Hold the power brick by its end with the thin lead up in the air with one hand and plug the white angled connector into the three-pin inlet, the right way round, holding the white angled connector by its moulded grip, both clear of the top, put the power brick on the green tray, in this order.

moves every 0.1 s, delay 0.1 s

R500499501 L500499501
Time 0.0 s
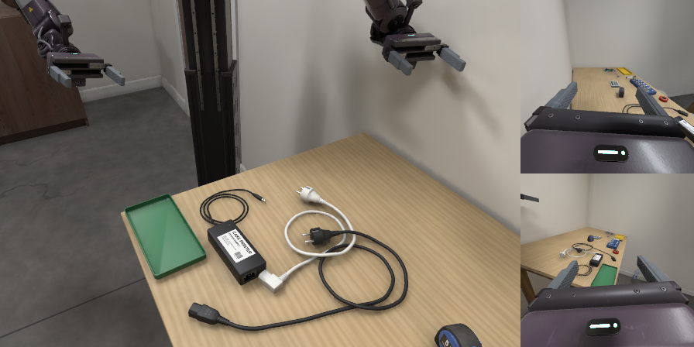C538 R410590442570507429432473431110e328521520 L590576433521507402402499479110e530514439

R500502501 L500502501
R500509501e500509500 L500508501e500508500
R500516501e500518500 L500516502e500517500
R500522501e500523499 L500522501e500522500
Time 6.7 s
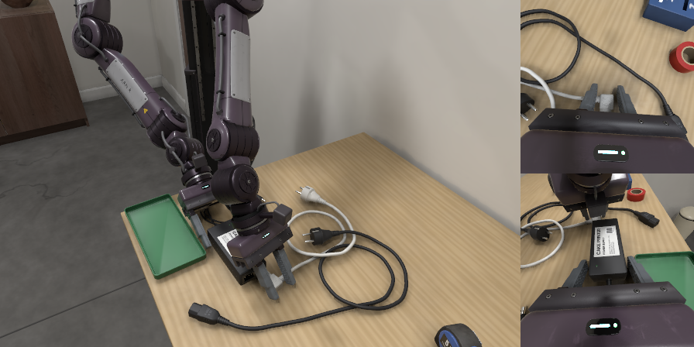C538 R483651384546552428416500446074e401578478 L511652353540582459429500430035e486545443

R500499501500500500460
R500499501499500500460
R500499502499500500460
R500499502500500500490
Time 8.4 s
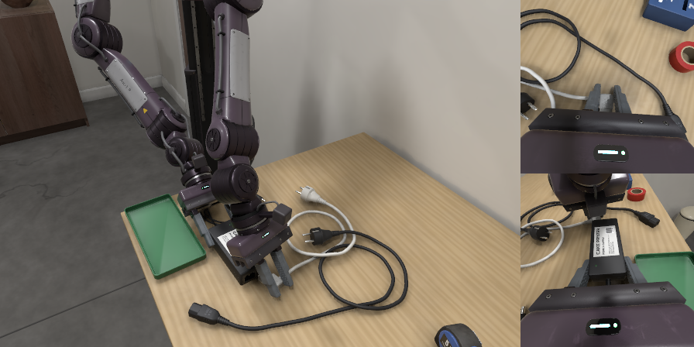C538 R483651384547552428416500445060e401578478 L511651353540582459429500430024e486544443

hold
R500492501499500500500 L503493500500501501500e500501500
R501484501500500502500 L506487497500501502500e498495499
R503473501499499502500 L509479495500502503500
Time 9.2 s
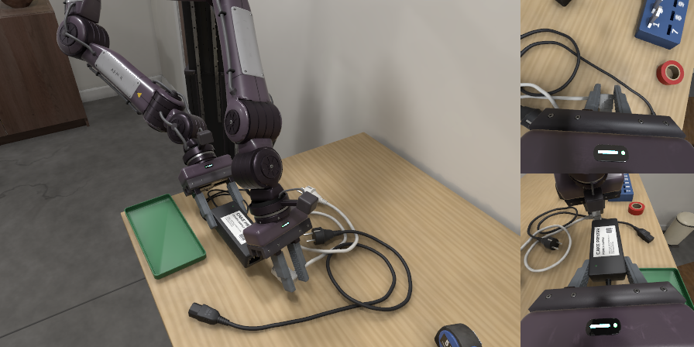C538 R486635384543557430418492443060e394576475 L519639347530585457425493434024e486534439

R529482501500497508500 L524487484500505509500e538504491
R525490502499497507500 L521492486499505508500
R518494502499498505500 L514496493499504506500
R508495502499499502500 L504495500500502504500
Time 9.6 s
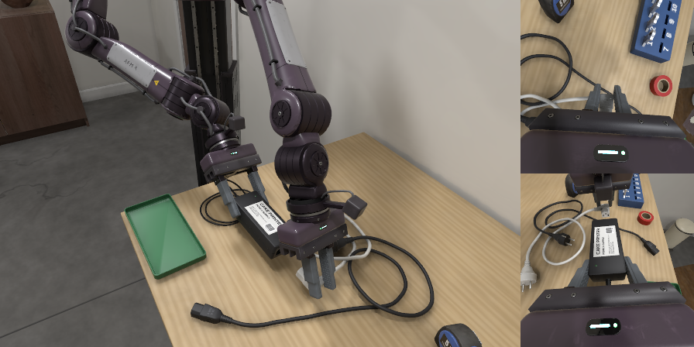C538 R498631384539562432422483440060e403572471 L528636341517588455423483439024e499535436

L496495506500501501500e500504501
L493496507
L495498507
R500498501 L499498505
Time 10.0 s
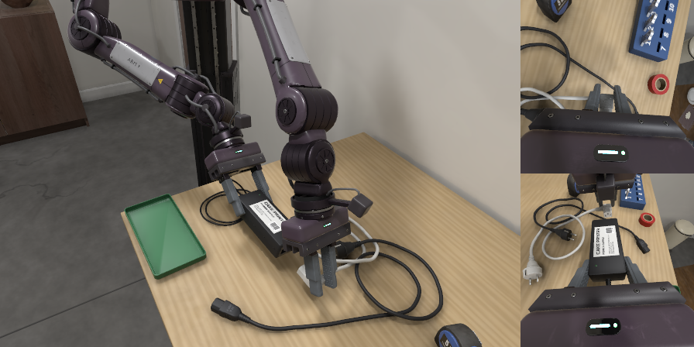C538 R498630384539562432422483439060e403572471 L526635342515588455422482439024e496534437

L500498503
hold
L499497503
hold
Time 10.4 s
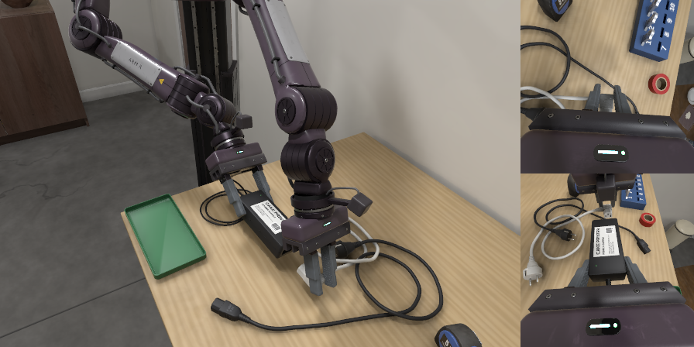C538 R499630384539562432422483439060e404572471 L527635343515588455423482439024e495534437

hold
hold
hold
L494498509500501499500
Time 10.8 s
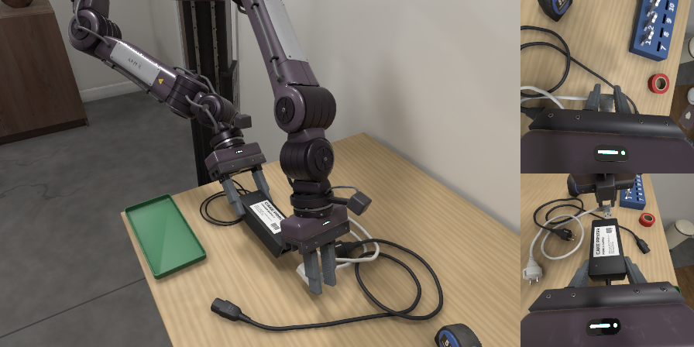C538 R498630384539562432422483439060e404572471 L527635343515588455422482439024e495534437

L488497515499501498500
L487495516
L488495516
L492497512
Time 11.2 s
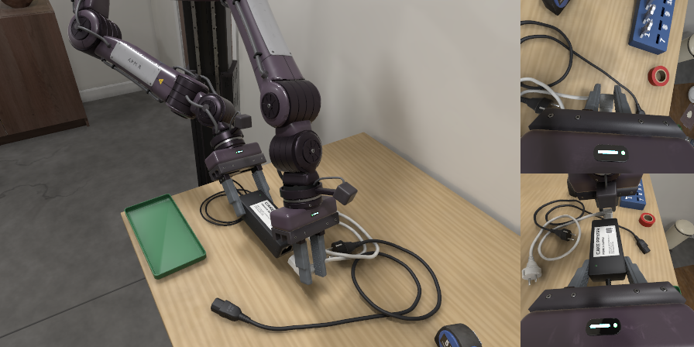C538 R498630384539562432422483439060e403572471 L522634348516587454422483440024e487531438

L496499508
L497498506
L497497505
L497497505
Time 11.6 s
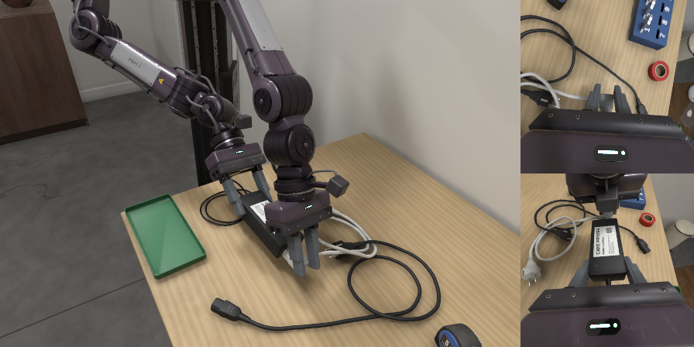C538 R498630384539562432422483439060e404572471 L521634351516587454422483440024e482530440

L497496504
L497497505
L497499505
L497499504
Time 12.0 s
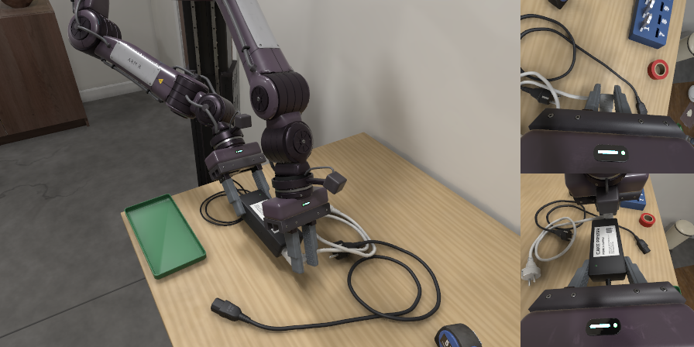C538 R498630384539562432422483439060e403572471 L520633352517587454422483440024e480529440

hold
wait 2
Le509494495
Le512489493
Le511492494
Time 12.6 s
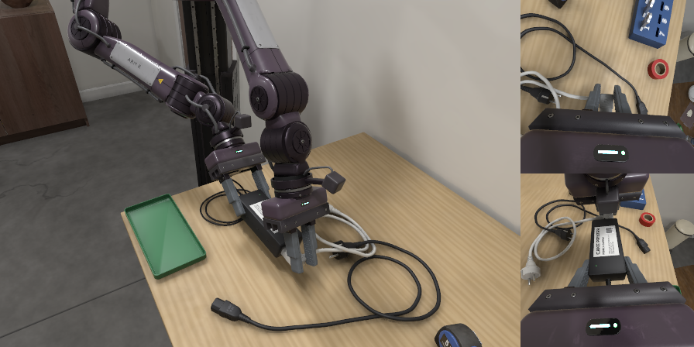C538 R498630385539562432422483439060e403572471 L519633352517587453422483440024e481527440

L498499504e511493494
L497498506e507494496
L495498508e501495500
R500498499 L492498510e497498501
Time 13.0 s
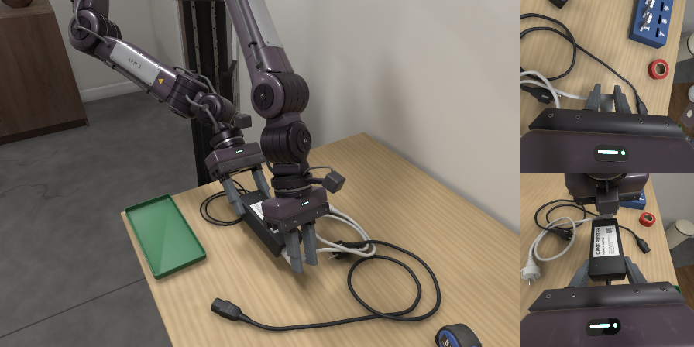C538 R498630385539562432422483439060e403572471 L520633352517587453422483440024e483522438

R501499497 L491498512
R503499494 L490499513
R504499492 L489500513
R505498491 L488501515
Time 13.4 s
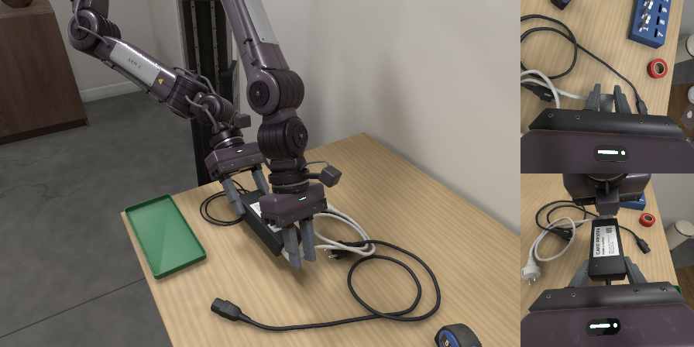C538 R498631385540561432423483439059e403572471 L519632353518586452422483440024e481522439

R506497490 L485501516e497493501
R506497489 L484502517
R507496489 L484503518505501503500
R507495489 L485503517
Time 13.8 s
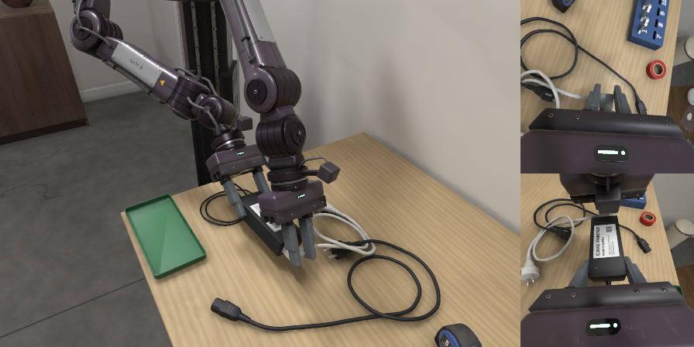C538 R499632384538562432422482440059e405572470 L519631354519585451422483440024e480520439

R507494490 L486504517e500496500
L486504517e501496499
R506494490 Le500497500
R504494492 L487505513
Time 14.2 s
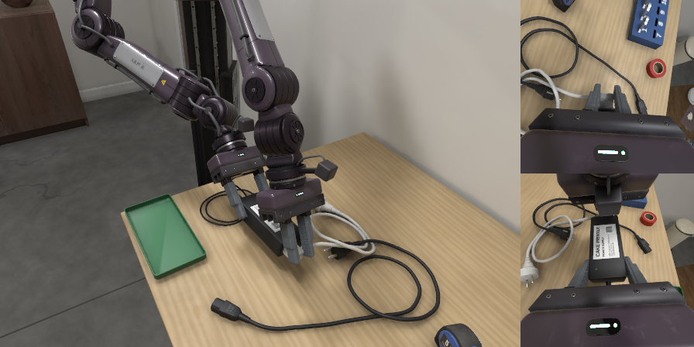C538 R499632384538563432422482440060e406572470 L518631354520585451422483440024e480519439

R502493496 L490506510
R501493499 L494505506
R500492501 L498504502
R500492502 L501503500
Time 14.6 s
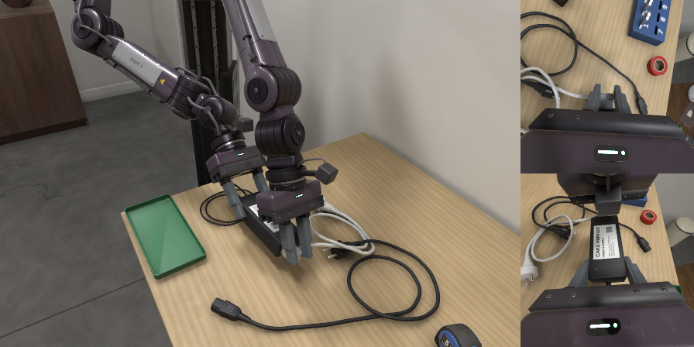C538 R498632384538564433422482439060e405571470 L517632355517587453422483440024e482519438

R499494503497500498490 L503501497
R499494503498500498490
R498495504498500499490 L504499497
hold
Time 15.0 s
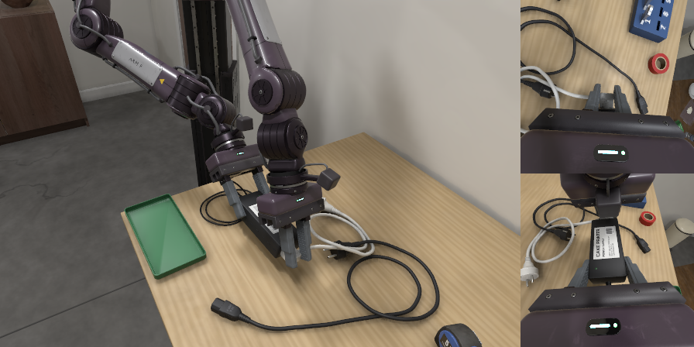C538 R498631384538563433422483439060e405571470 L517633354515588455422483440024e484520438

hold
hold
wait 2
L502498502
L500497505498500498518
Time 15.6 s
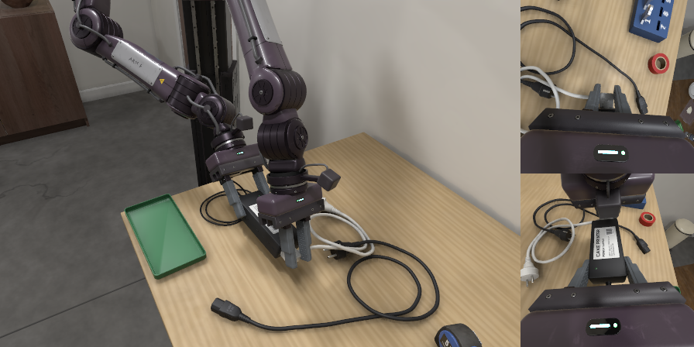C538 R498631384538563432422482439060e405571470 L517633354515588455422483440024e484520438

L498498504
R498497502499500499500
L500499502
hold
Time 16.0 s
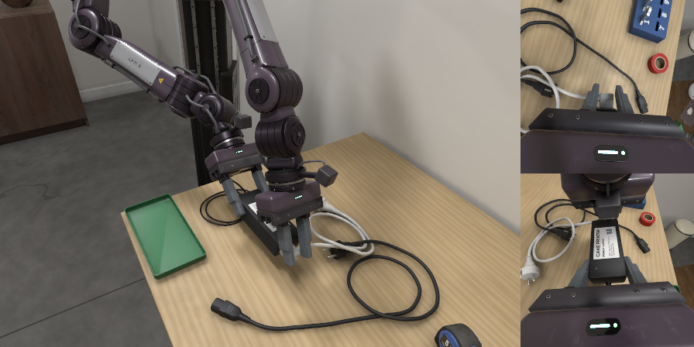C538 R498630384539562432422483440060e404572470 L517633355516587454421484440042e482520438

hold
hold
hold
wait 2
L498499501
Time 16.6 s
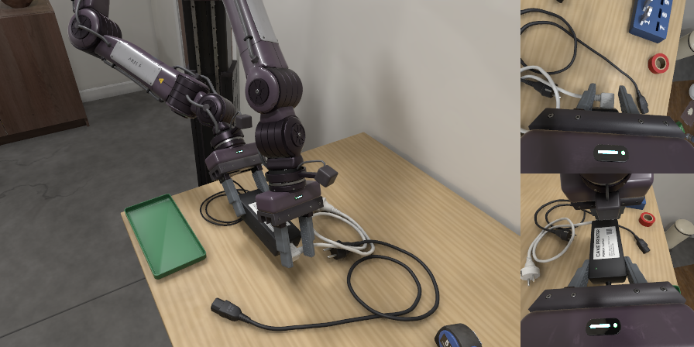C538 R498630384539562432422482440060e404572470 L517633355517587454421484440042e482520438

hold
hold
hold
L499491503500498500500
L500483505501497501500
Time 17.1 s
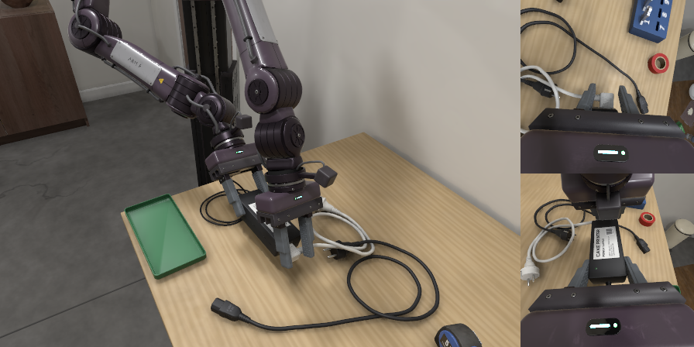C538 R498630384539562432422482440060e404572470 L517633355517587454421484440042e482520438

L506477509502494501500
L516476515503490500500
L530485520504487500500
L541496525505485500500
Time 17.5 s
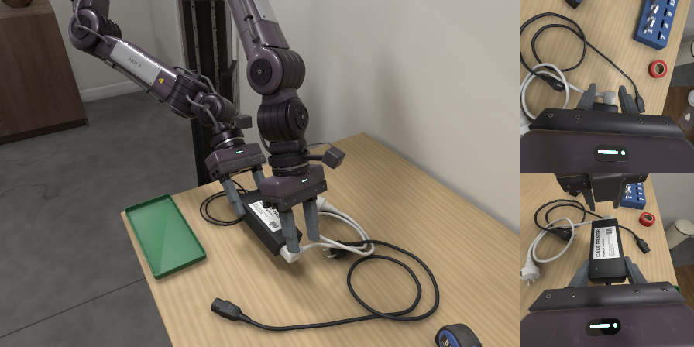C538 R498630384539562432422482440060e404572470 L522624360521589459429485431042e481511439

L547502527506484500500
L547504526506484501488
L543507526505485501500e521511493
L539511525505486500500e515521495
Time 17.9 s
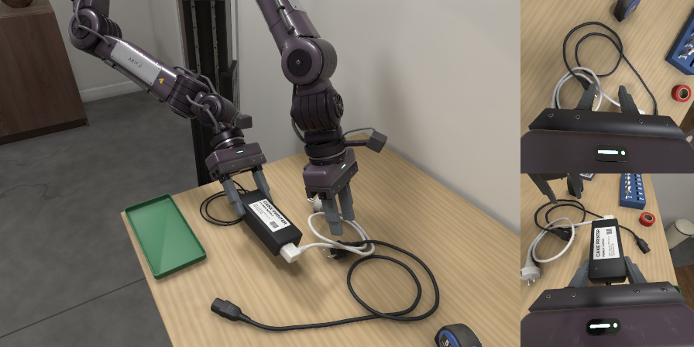C538 R498630384539562432422482440060e404572470 L543625371528592474449491415042e489511436

Re503501502 L534517522505487500500e517526496
L529521519504489500500e520529496
L525526516503491500500e519531500
L520528514502492500500e518535501
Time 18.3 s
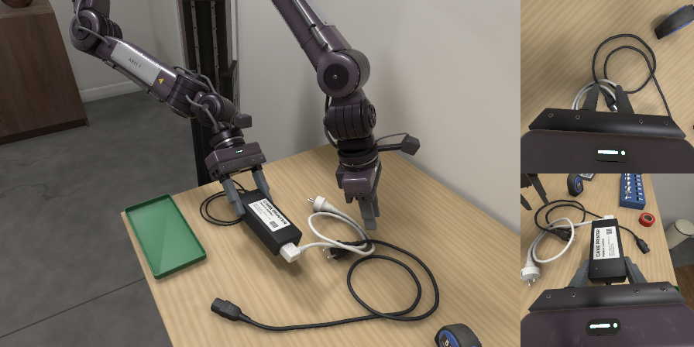C538 R498630384539562432422482439060e404572471 L558634380532594486465497406030e496523435

L514522511502494500500
L508515508501496500500
L504506505
L501501503500499499500
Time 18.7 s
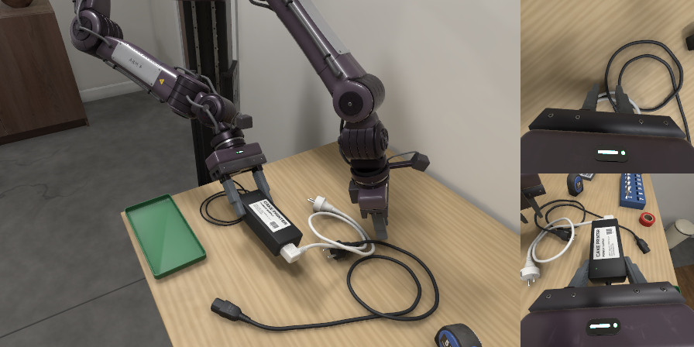C538 R498630384539562432422482440060e404572471 L563643383532594491473500404030e500530435

hold
L499499501500500500500
hold
L499498502
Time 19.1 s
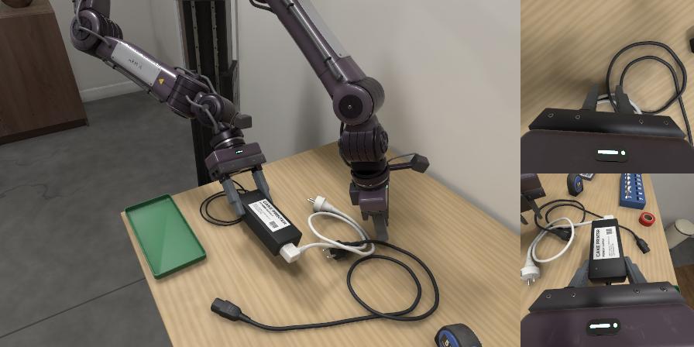C538 R498630384539562432422482440060e404573471 L564644383533594491474500403030e501531435

hold
L499499501500500500492
L500502501500498500500
L501507501500496500500
